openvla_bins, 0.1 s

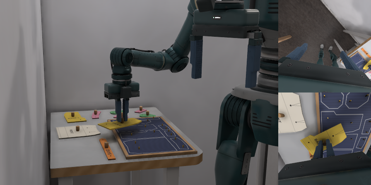R -58 86 1289, 0 98 20, 91 -8 42, 12. L 153 -30 698, 0 98 21, -67 -16 73, 110. Base. Camera 423, 0 -98 -21

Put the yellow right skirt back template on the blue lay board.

138 128 141 128 150 133 0 128 128 128 128 128 128 255 128 128 128
